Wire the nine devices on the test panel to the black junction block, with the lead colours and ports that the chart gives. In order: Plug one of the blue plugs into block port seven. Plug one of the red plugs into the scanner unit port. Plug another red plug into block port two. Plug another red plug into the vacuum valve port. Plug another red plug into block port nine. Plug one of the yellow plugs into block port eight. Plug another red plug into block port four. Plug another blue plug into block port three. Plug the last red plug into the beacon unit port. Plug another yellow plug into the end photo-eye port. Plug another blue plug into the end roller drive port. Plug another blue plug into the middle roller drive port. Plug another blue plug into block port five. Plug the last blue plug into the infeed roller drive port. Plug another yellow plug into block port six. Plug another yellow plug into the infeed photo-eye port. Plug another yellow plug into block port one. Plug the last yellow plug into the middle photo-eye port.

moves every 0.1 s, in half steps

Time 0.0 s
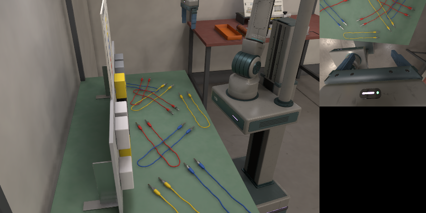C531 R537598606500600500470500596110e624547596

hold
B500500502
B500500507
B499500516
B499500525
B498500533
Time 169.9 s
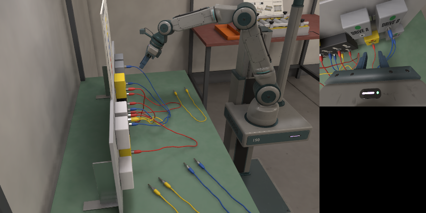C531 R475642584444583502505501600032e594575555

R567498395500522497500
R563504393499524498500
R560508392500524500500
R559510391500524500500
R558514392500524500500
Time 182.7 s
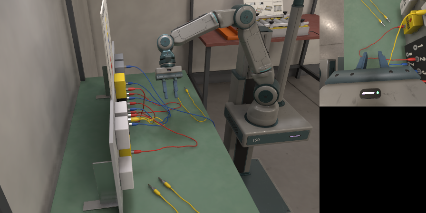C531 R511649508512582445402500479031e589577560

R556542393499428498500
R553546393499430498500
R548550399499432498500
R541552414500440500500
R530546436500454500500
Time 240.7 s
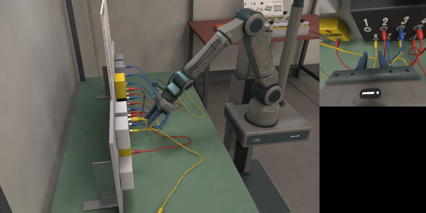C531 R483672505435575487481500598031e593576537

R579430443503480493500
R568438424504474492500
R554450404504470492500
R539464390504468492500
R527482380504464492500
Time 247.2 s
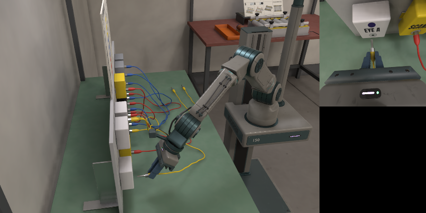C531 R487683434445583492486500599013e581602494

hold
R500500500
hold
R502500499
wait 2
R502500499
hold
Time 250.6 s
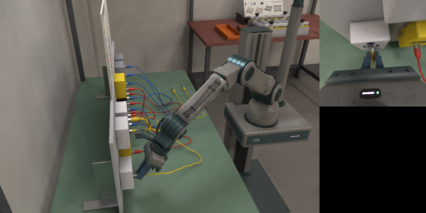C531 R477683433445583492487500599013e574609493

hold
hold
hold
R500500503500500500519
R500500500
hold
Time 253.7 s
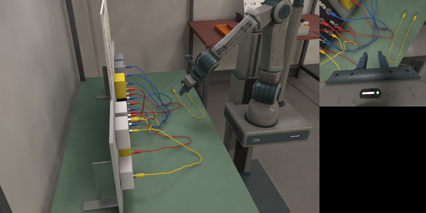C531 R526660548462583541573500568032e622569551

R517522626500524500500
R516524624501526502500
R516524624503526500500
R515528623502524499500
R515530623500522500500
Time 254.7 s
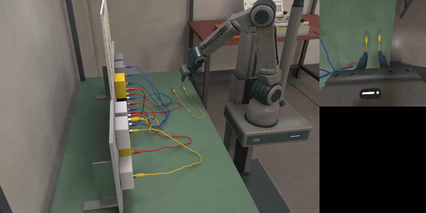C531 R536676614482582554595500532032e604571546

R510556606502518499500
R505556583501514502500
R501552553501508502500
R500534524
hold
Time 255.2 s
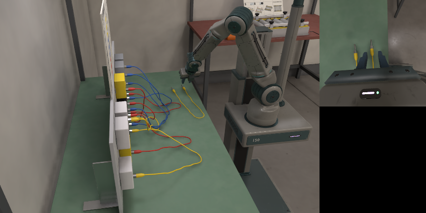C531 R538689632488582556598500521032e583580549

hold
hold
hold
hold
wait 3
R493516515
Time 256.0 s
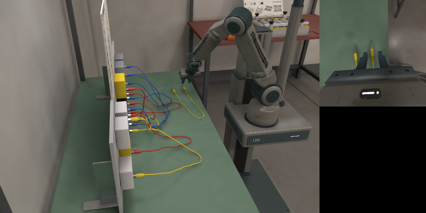C531 R538690633488582557598500522032e583580548

R488532528498502501500
R488548531
R492552523
R493544515500500500500
R496532508
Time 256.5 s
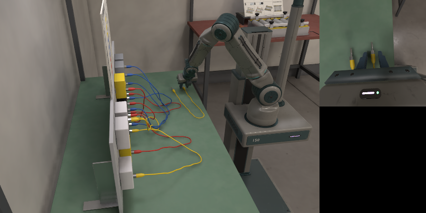C531 R535701639488582556598500521032e571587553

R501520502
R502512499
R500506500
hold
R500506500500500500468
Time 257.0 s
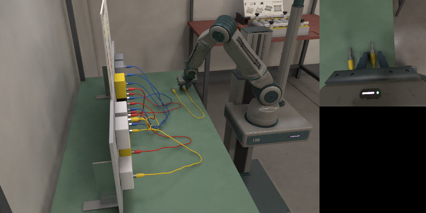C531 R535703639488582556598500521032e569589553

hold
hold
hold
hold
hold
hold
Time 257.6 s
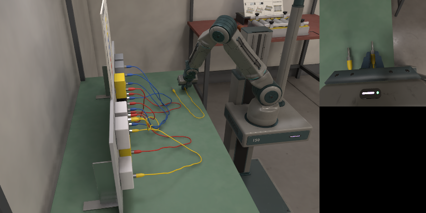C531 R536703639489582557598499520013e569589553

hold
R494480492498498501500
R494452485497494502500
R501420470498492501500
R502404452500488500500
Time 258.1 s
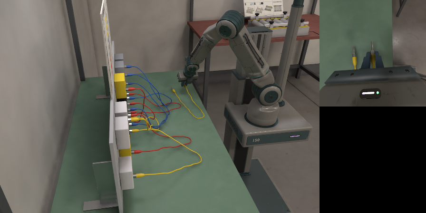C531 R536697637487582555597500523013e579582552

R497402431500484500500e620442478
R497410421500480500500e625450489
R494418413500478500500e624460501
R490426404500476500500
R488434398500474500500
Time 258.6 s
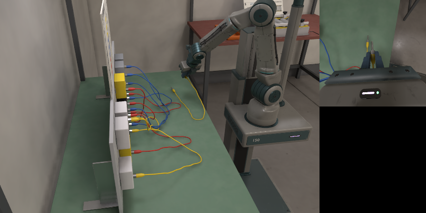C531 R534671614476582552591501541013e611570550

R486440395500472500500
R483444391500472500500
R479448389500470500500
R475452387500470500500
R471456385500468497500
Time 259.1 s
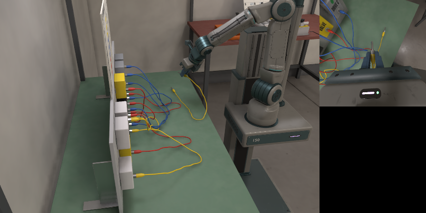C531 R528656586463582544578501563013e630569558

R470460383499468498500
R467462383500468500500
R464464385500466500500
R460468386500466500500
R457472386498466501500
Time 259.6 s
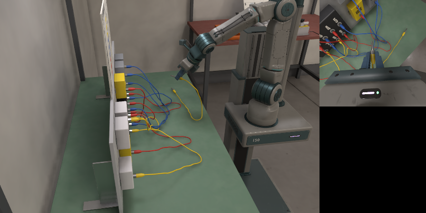C531 R519646555453582531555500583013e628569557

R454476385498464501500
R448480387500462500500
R442484389500462500500
R436490391499464498500
R431498394499464498500
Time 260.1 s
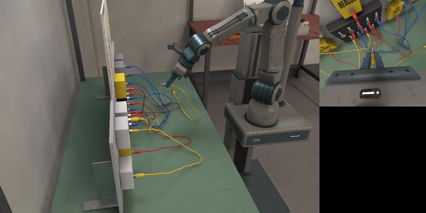C531 R504641526446583514525500597013e617569545

R426510401498462501500
R423524410498464501500
R423546425500468500500
R424570439500472500500
R438590458498478501500e422534470
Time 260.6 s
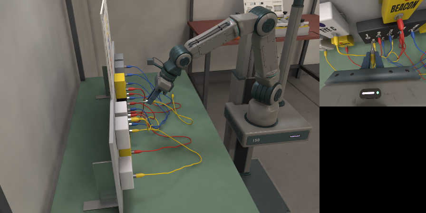C531 R486648504445583498497500600013e598576529

R454596477498486501500e432532480
R471584491498492501500
R485564496
R496536501500498500500
hold
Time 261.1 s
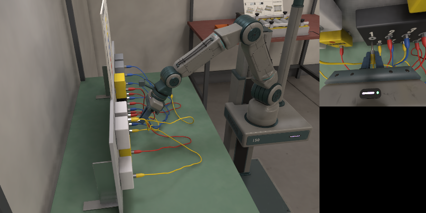C531 R477670500445583492486501599013e586582525

hold
hold
hold
hold
hold
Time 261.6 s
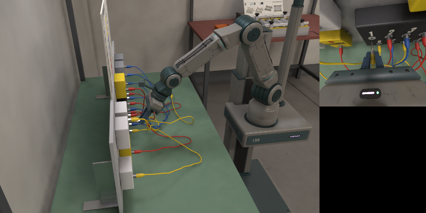C531 R477670500445583492486501599013e586582525

hold
R497500500
R493502500502500499500
R486502501
R480500500500498497500
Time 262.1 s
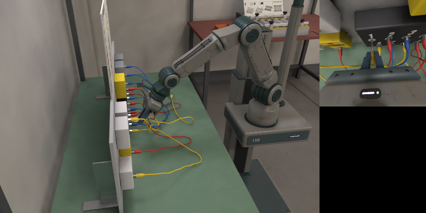C531 R475670500445583492486500599013e585583524

R476500498
R473500497500500500500
R470500497
R469500495
R466500495
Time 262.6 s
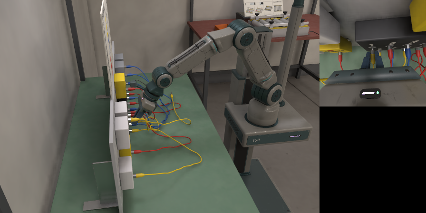C531 R469670499447584492486500599013e580586524

R466500495
R472500495
R482500498
hold
hold
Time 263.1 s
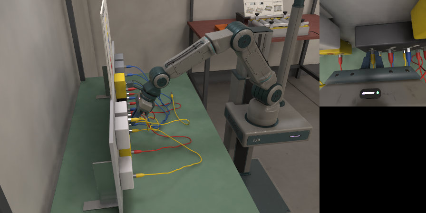C531 R467670499448585492486500599013e577588523

R493500497
R503502500
R506502501
hold
hold
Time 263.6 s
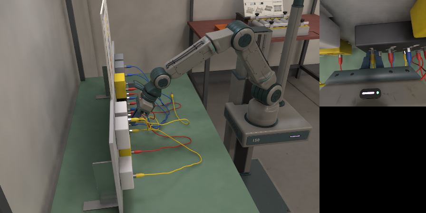C531 R467670499446584492486500599013e578587524

hold
R504500502
hold
hold
hold
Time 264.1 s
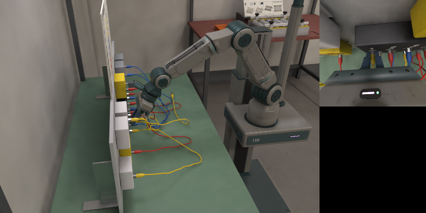C531 R467670499446584492486500599013e578587524

R500500500500500500500
hold
hold
hold
R500500500500500500519
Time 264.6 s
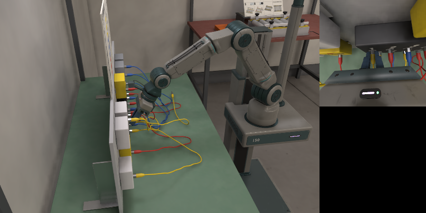C531 R467670499446584492486500599013e578587524

hold
hold
hold
R506496501
R524478505502508499500
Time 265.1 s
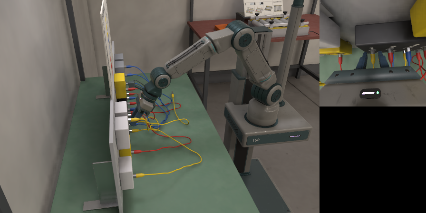C531 R468669499446584492486500599032e579586524

R544458510502516499500
R566436516500528500500
R578420525500538500500
R583416544500552500500
R580426563503562500500
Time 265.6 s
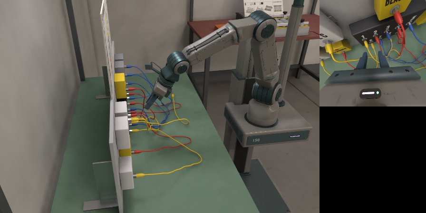C531 R486651506446583511520500598032e598577523

R570446587503570500500
R563464608503574500500
R553484622503576500500
R547502626502574499500
R539516630502570499500
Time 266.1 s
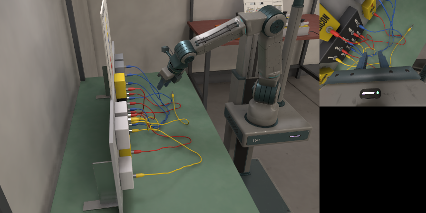C531 R501644531461583540571500570032e608574526

R535522630503566500500
R531528628503562500500
R529534625502558499500
R526538624502556499500e453516490
R525542620502554499500e444522491
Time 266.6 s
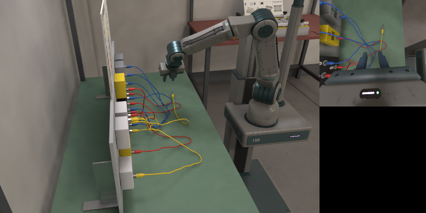C531 R510653568491582556599499517032e600576524

R523546614502552499500e434528491
R520548606503550500500
R515544585501540502500
R511536559500530500500
R507518530500516500500
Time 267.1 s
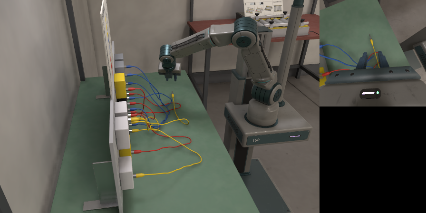C531 R514665591512582556598499480032e583584522

hold
R502500499
hold
hold
hold
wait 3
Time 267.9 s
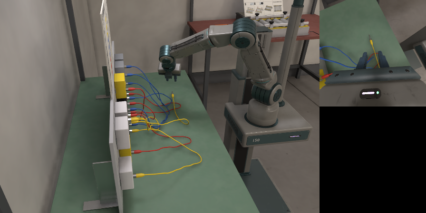C531 R514665591512582556598499480032e582585522

R503516515500498500500
R506536533501494502500
R509558553501488502500
R511570563500482500500
R510576569500480500500
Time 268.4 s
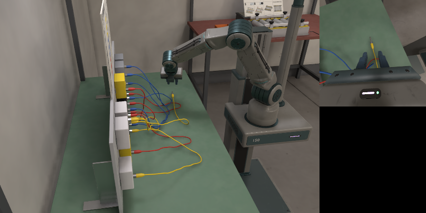C531 R516676601507582557599500488032e578586525

R506574567498480501500
R505562551498484501500
R503546532
R501524512501496502500
R500508503
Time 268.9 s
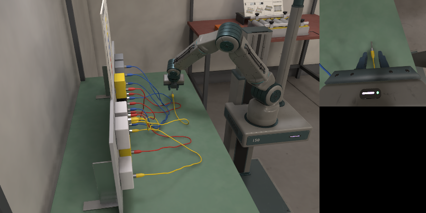C531 R518690612501582558600500499032e570590530

hold
hold
R500500500
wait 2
R498516511
R498532521499498498500
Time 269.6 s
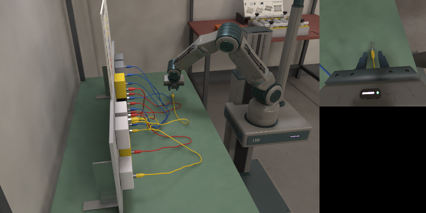C531 R517691613500582558600500499032e569591530

R496548522
R497552517498498501500
R499542508
R502526506
R501516502
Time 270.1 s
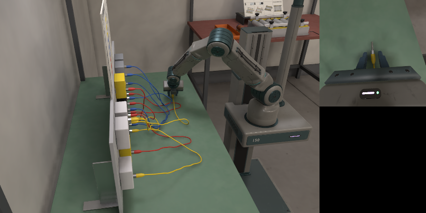C531 R517702617500582557600500500032e562597533

R500512500
hold
R500508500
R500508500500500500468
hold
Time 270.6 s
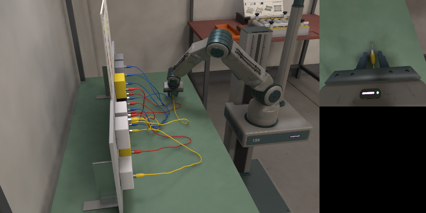C531 R517703617500582557600500500032e562597532

hold
hold
hold
hold
R495478496498498501500
R495448489498496501500e540462504
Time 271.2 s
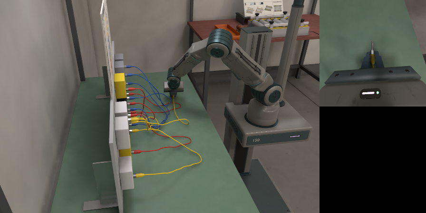C531 R518703617500582557600499500014e563597532

R499410481500494503500e564444500
R499390471501490502500e581438496
R497384458502486499500
R496388446502482499500
R492396431502476499500
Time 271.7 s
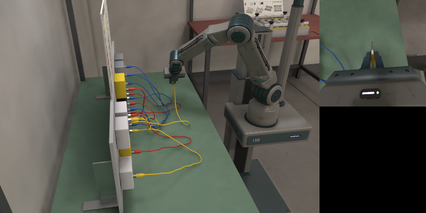C531 R516675607493582557599501511014e584581532

R490406418502470499500
R488420405502466499500
R486434395500464500500
R482446387501464502500
R481454381501462502500
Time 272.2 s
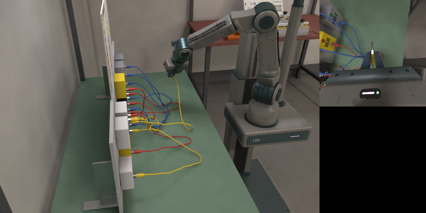C531 R513655585478581553593501538014e607572536

R478462378500462500500
R478468378500462500500
R477472376500462500500
R478474373500462500500
R478478373500462500500
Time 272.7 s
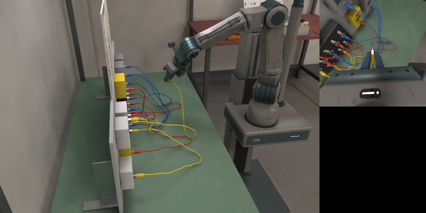C531 R506645549459581542572500570014e613570538

R475482373500464500500
R475484373498464501500
R475486373498464501500
R475488373500464500500
R474490371499464498500
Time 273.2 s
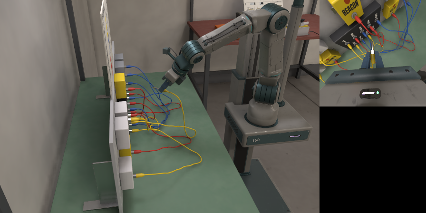C531 R499641515448581526545500589014e611573528

R474492371499466498500
R473490374498466501500
R472494372498466501500
R472498372500466500500e461526456
R472502372500468500500
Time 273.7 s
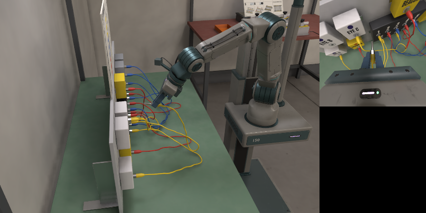C531 R492640481443582509516500599014e603578516

R470506373500468500500
R470518376499468498500
R471532388497470500500
R475542422498478501500
R484542457498486501500
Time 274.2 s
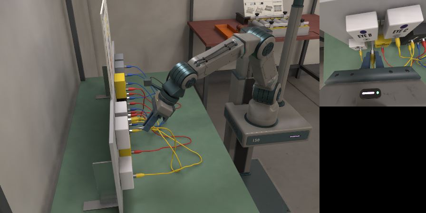C531 R484647452443582494489500599014e591589503

R493528483498492501500
R498510497
R500500500500500500500
hold
hold
